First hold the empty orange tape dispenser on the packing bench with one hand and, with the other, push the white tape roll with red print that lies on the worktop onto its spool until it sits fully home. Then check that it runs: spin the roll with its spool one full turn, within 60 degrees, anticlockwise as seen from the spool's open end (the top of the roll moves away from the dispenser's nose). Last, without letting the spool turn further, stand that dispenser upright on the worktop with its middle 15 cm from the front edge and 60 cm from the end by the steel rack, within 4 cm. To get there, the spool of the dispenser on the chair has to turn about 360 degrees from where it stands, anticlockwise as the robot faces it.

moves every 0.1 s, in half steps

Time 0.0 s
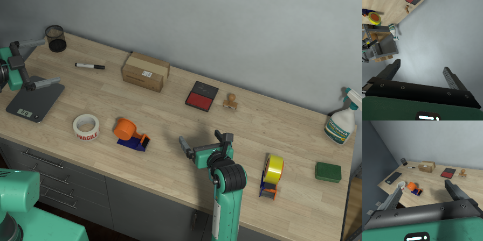C555 R521778433467537587595512530110e537841342 L412732463582524553459460582110e321793463

R499498498 L499498498
R493510504499496498500 L499516504500502508500
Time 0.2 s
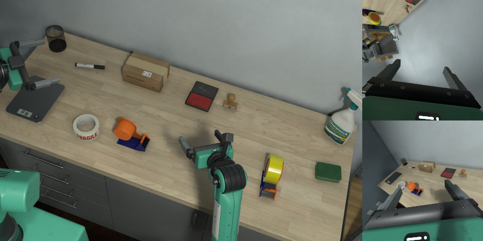C555 R521778433467537587595512531110e537841342 L412732463582524552459460582110e321793463

R485526517497490495500 L501546513503504519500
R475548530496482493500 L503580526503506532500
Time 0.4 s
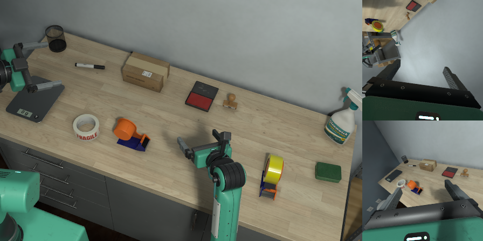C555 R519782435464538585593510535110e536841342 L413739465580531551465455582110e319794462

R468566541494474490500 L502606536504510545500
R465574544493472488500e480516519 L503620540502514551500
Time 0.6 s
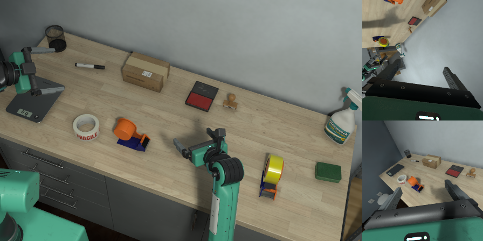C555 R515790440457542580589507544110e534843343 L413751469575544549477449583110e316796461

R463576544493470488500e478514525 L503624542502516552500
R463574544493470488500e482510526 L503622540500520552500
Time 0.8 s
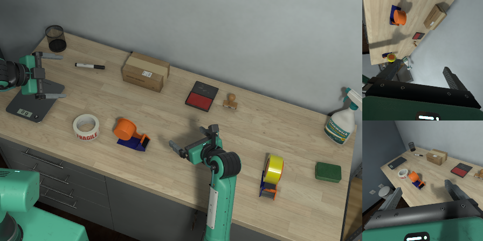C555 R511799445450546573584505554110e532845345 L414765474568558544493446584110e313799460

R465574544493472488500e484506529 L502620538498522551500
R465576544493472488500e485504531 L502620538499524549500
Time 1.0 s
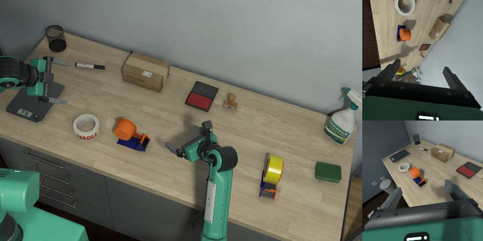C555 R508807451445551567578502562110e530845348 L414778478560571538510447584110e313800459

R465574542493472488500e484502535 L502618536497524547500
R465574542493472488500 L502620536495526546500
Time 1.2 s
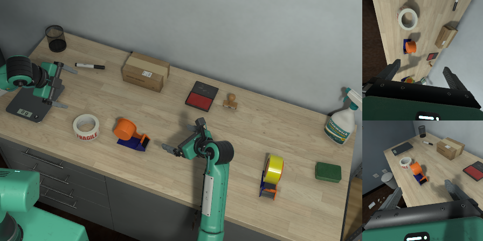C555 R504815456441555559571501571110e529846351 L415791482549581531527451583110e313802459

R465576542493472488500 L500618535494528544500
R467576543493472490500 L500618535492530543500
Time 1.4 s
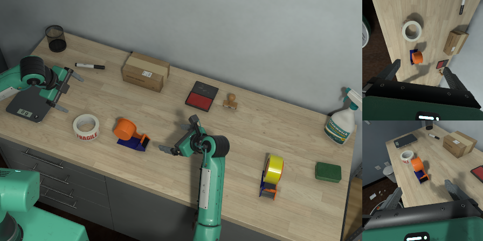C555 R500824461437559551563500578110e527845355 L415805487538589524544459580110e315803459

R466574540494474490500 L498616535491530541500
R466574540495474488500e474496549 L500616535489532539500e540520505
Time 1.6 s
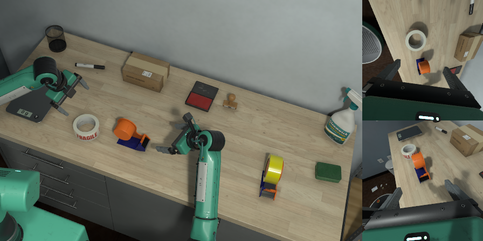C555 R497832465435563543555499584110e525845360 L415818491527595517559470575110e318804460

R464574540495474488500e471496552 L499616533488532536500e546520505
R461574541495476488500e473492553 L500616531488534534500e548518505
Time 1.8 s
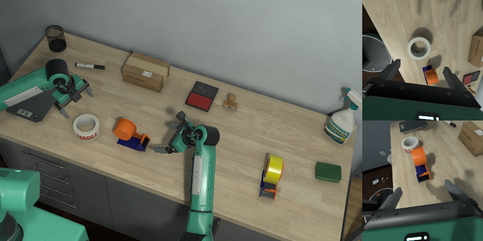C555 R493841470434566535546499589110e522844365 L415830494515598509571483568110e323807460

R462574539494478490500e471492552 L500616529487534532500
R464564531496482493500 L500602521489530524500
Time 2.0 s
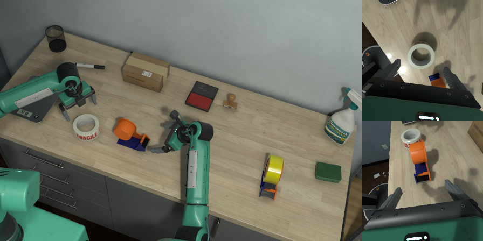C555 R489849475433569528538500592110e519844370 L416843498505600502580495559110e328809461

R469550522497490495500 L499582512494524515500
R478528511499496496500 L498548506498514508500
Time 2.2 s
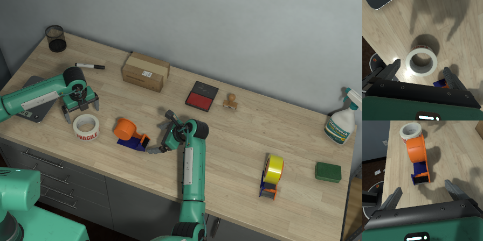C555 R486854477433570525536500593110e517844373 L415851499500600500585500553110e331811461

R489508503 L498516499499506502500
hold
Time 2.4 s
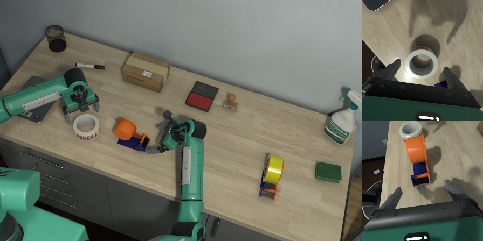C555 R485854477434571525535500594110e516844374 L415852499500600500586500551110e331811461

R501498496500500500500
hold
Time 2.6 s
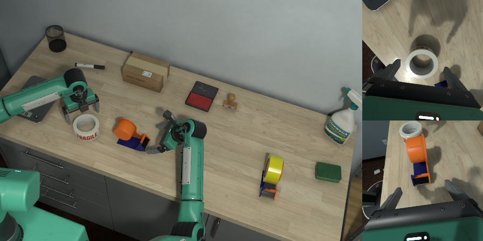C555 R485854477434571525535500594110e516844374 L415852499500600500586500551110e331811461

hold
hold
R499496498
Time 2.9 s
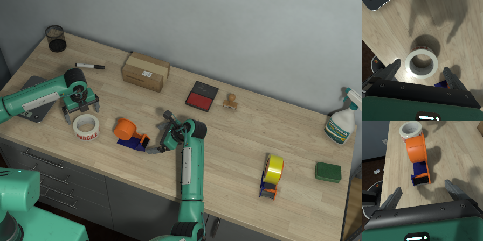C555 R485854477434571525535500594110e516844374 L415852499500600500586500551110e331811461

L499496496
hold
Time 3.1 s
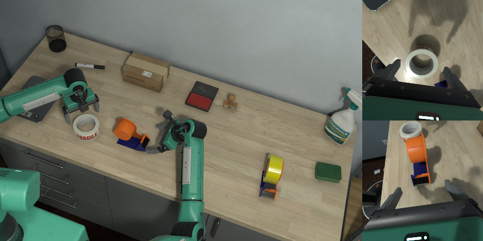C555 R485854477434571525535500594110e516844374 L415852499500600500586500551110e331811461

hold
R497500497
R487510496 L505504489
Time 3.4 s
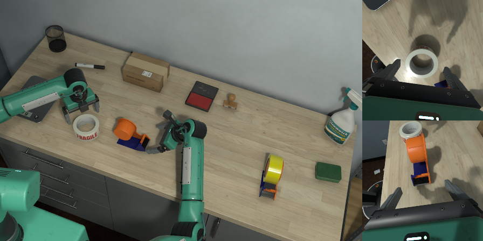C555 R485854477434571525535500594110e516844374 L415852499500600500586500551110e331811461

R475522499500502500489 L512512480
R466530503 L509524482
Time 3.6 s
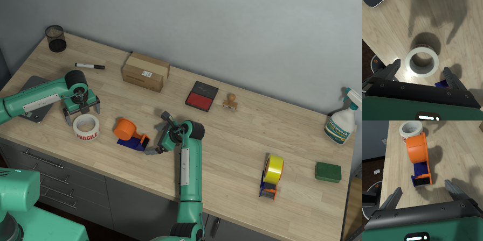C555 R483857477434571525536500593103e515845373 L417853497500600500586500551110e332812460

R462534508500500500485 L505534489
R466532509 L502534494
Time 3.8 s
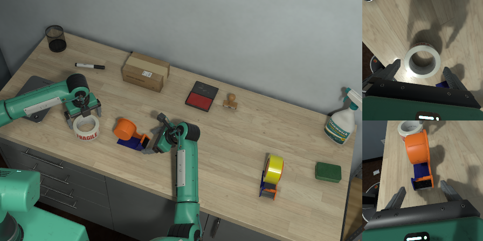C555 R479861478434571525536500593088e513847374 L417857496500600500586500551110e332814460

R473526509500500500489 L501528498
R480520505 L499522498
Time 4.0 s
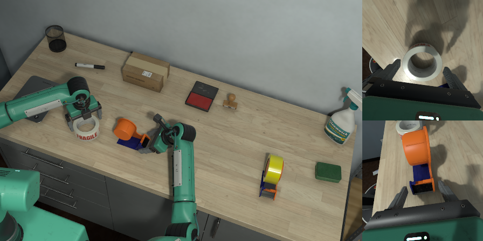C555 R476864479434571525536500593077e511847374 L418860496500600500586500551110e332815459

R485514502 L499518496
R490508499 L499510498
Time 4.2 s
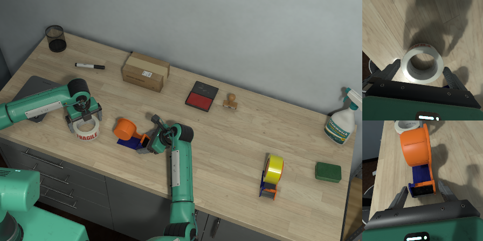C555 R474866480434571525536500593077e510848374 L417863496500600500586500551110e332816459

hold
R501498498
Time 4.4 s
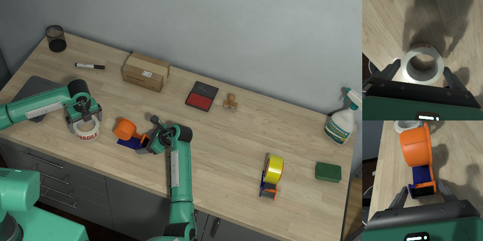C555 R474866480434571525536500593077e510848374 L417863496500600500586500551110e332816459

hold
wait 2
R499498498500500500460 L499498498500500500460
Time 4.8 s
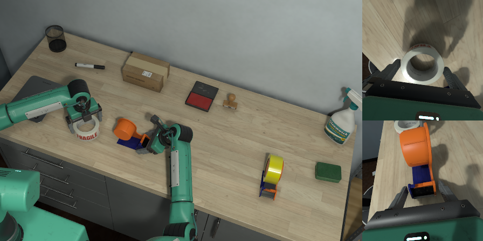C555 R474866480434571525536500593077e510848374 L417863496500600500586500551110e332816459

R499498498500500500460 L499498498500500500460
R499498498500500500460 L501498498500500500460
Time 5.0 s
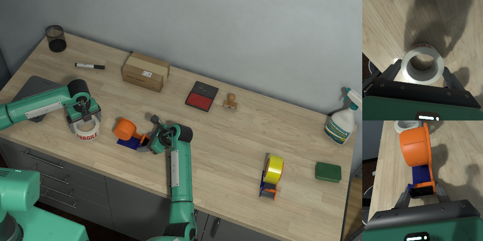C555 R474866480434571525536500593057e510848374 L417863496500600500586500551103e332816459

R499498498500500500490 L501498498500500500490
R498490493495504503490e492500506 L501490498500506500490
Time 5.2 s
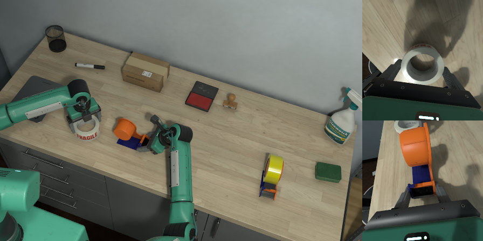C555 R474866480434571525536500593057e510848374 L418863496500600500586500551103e332816459

R494478486485508508490 L499474498500514500490
R488468476473514515500 L499454498500526500500
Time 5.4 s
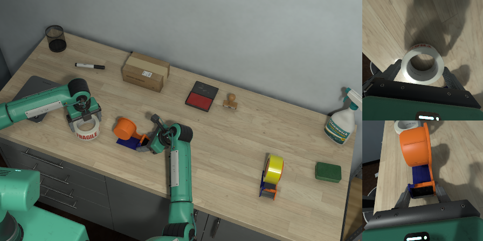C555 R473864479433570523538506592057e509849375 L418861496500600500588500547103e332815459

R485466465463520521500 L499440496500536500500
R482470462456524525500 L503432497500542500500
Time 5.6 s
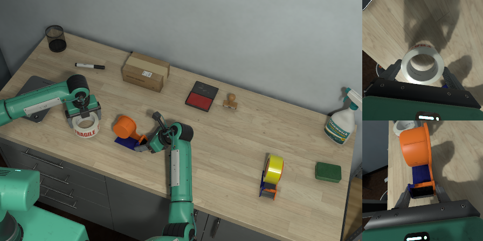C555 R472861475429568519544521587057e509849374 L417855496500600500594500535103e331811460

R479476463453524526500 L507430496498544499500
R478478467453524526500e482512499 L518434497497544497500
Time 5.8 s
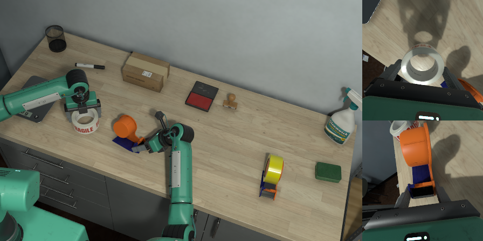C555 R470858471424564514549541577057e508850374 L418848495500600499598500519103e332807462

R480480469453524526500e480516498 L530440498495544495500e535478510
R481482472453524526500e482514497 L541450495494542492500
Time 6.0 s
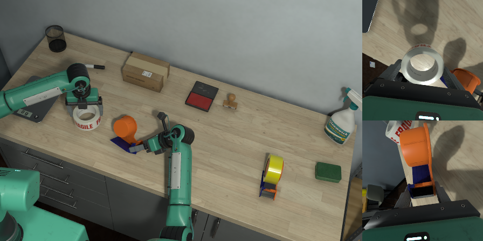C555 R467857468420558511550558564057e506852373 L421842495502600497600498502103e335805463

R482482476454524524500e483514495 L551462496490542491500
R481484480454524524500 L557472495491540489500
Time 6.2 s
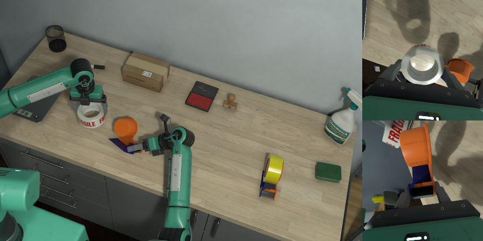C555 R465855466415552508550572548057e505853372 L427838495505600493599495487103e340803464

R483484485453524526500 L562482495491540487500
R485486487453524526500 L562492493492540485500
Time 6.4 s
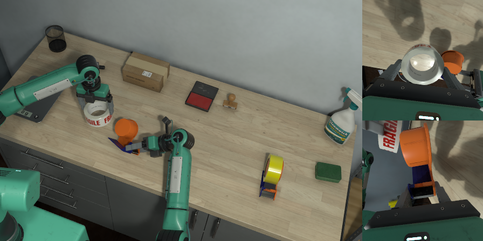C555 R464853464411545508545584529057e503855371 L433836495508599488595489472103e346802464

R486490492454524524500 L562498493492540485500
R488492497454524524500 L562500493492540483500
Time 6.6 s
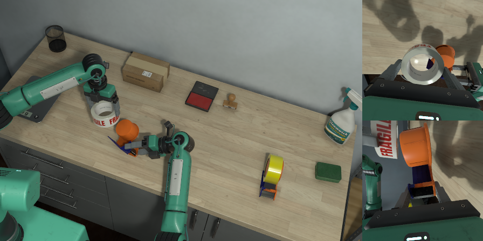C555 R462853464408538508539591510057e501857369 L440836494511598483589483459103e352801464

R490496499453526526500e473518492 L562504495493540481500
R493500502458524524500 L558512492495538482500
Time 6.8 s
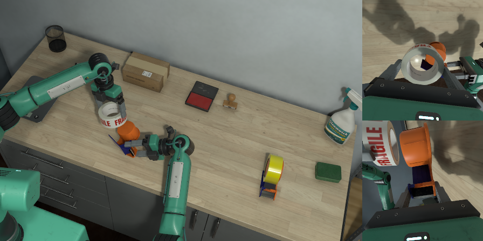C555 R461852464406531511530595490057e499859368 L447837494515596478581475446103e358801463

R493504502468518518500 L555518489497538482500
R497504503480510511500 L546524486498536485500
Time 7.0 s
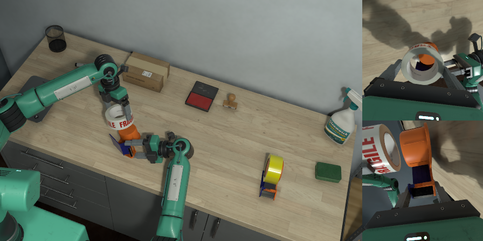C555 R461853464404526514522595476057e497861367 L453839493518595474570469436103e363802462

R498502499492504506500 L529526487501530488500
L513522491502518492500
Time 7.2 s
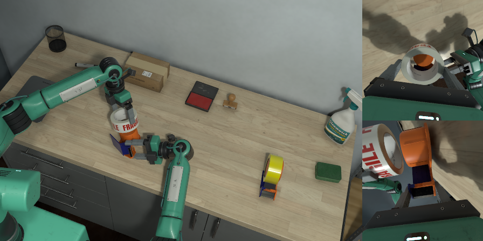C555 R461853465404524515519594472057e496861366 L457842492519594472561466428103e366803461

L502508494501508496500
hold
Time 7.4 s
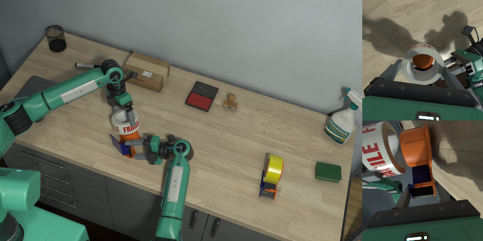C555 R461853465404524515519594472057e496861366 L458844491519594472558466426103e366804461

hold
hold
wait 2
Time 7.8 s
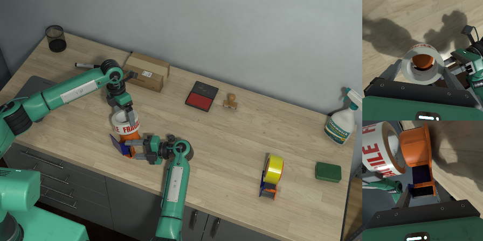C555 R461853465404524515519594472057e496861366 L458843491519594472558466426103e366804461

L496498499
hold
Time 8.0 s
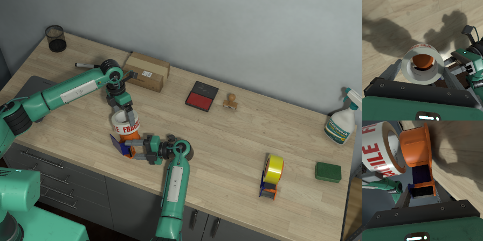C555 R461853465404524515519594472057e496861366 L458844491519594472558466426103e366804461

hold
hold
L499506489501502498500
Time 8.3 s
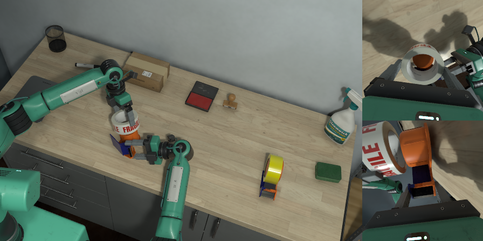C555 R461853465404524515519594472057e496861366 L458844491519594472558466426103e366804461

L500516484501504496500
L500520485
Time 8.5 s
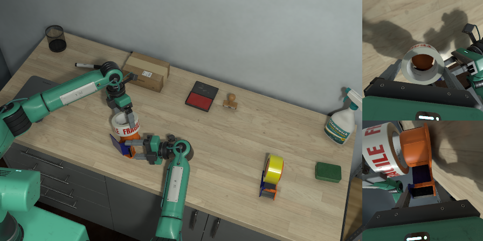C555 R461853465404524515519594472057e496861366 L458846490520594472556465425103e365806460

L500518492
L503522490
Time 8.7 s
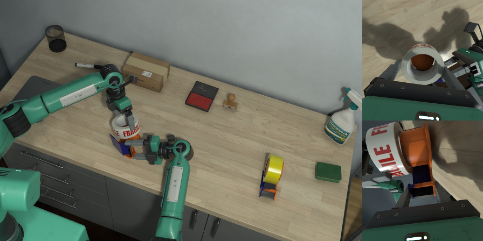C555 R461853465404524515519594472057e496861366 L458848489520594472556465425103e365807460

L505524489
L505524489
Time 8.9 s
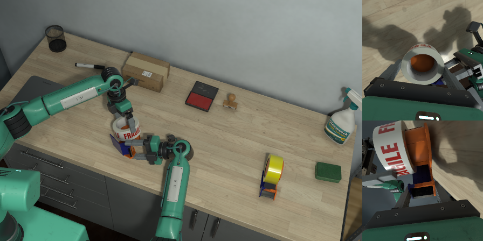C555 R461854465404524515519594472057e496861366 L459851488520594472556465425103e365808460

L503524488
L503528488
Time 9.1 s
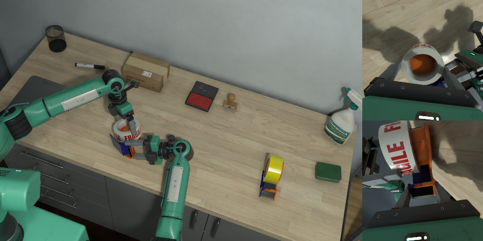C555 R461854465404524515519594471057e496861366 L459854487520594472556465425103e365810459

R496494499 L505530489
L506530487
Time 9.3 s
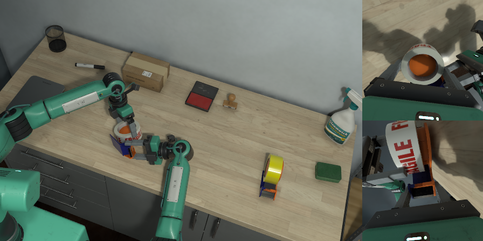C555 R461854464404524515519594471057e496861366 L460856486520594472556465425103e366811459

R498496499502500501500 L504530487
L504530487
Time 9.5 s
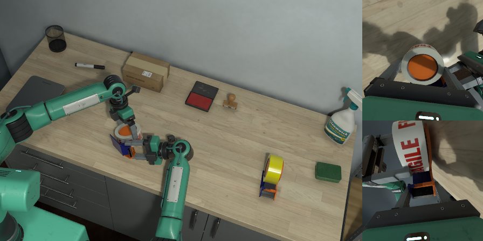C555 R461854464404524515519594471057e496861366 L460858486521594472556465425103e366812458

L504534487
R498494501 L504536487499502502500
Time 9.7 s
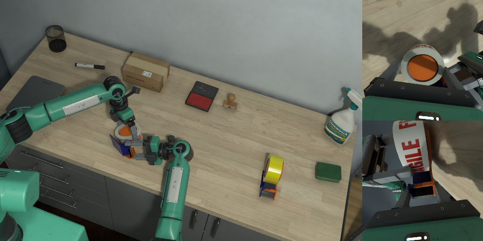C555 R461854464404524516519594472057e496861366 L461859485521594472556465425103e366812458

L504538487
L504540487
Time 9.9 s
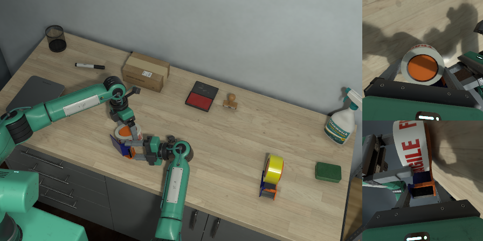C555 R461854464404524516519594471057e496861366 L461859485521594472555465425103e367812458

L504540487
hold
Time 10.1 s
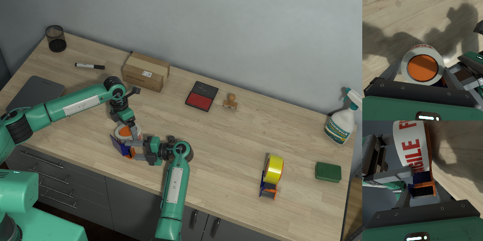C555 R461854464404523516518594471057e496861366 L461859485521594472555465425103e367812458

hold
L501532490
L500522492
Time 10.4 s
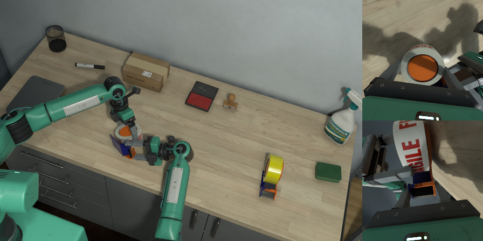C555 R461854464404523516518594471057e496861366 L461859485521594472555465425103e367812458

L497510495
L494498498
